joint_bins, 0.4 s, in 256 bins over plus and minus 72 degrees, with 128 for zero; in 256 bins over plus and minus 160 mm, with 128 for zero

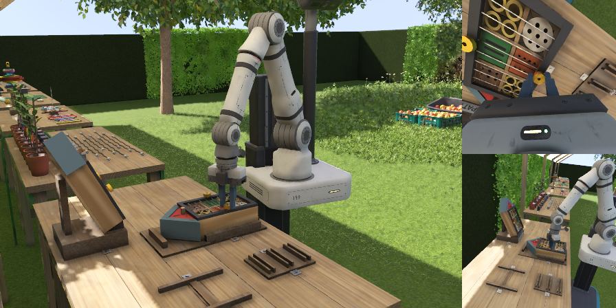R joints 61 18 133 -1 29 167, 238 -325 106, -1 0 -100, 74 68 -1, 23. Torso joints 496. Base. Camera 1433 -757 594, -91 34 -25, 36 93 -2

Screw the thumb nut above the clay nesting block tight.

128 128 128 127 128 129 88 128 128 128 128
